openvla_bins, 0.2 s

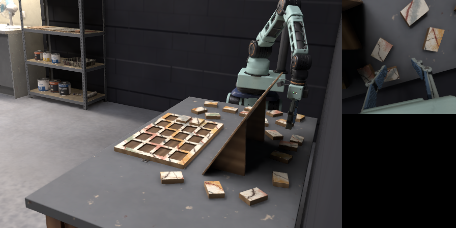R 554 38 1557, -5 94 34, 48 -28 83, 82. Base. Camera 599, 4 -94 -33

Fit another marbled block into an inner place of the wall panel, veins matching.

137 143 97 127 129 129 151 128 128 128
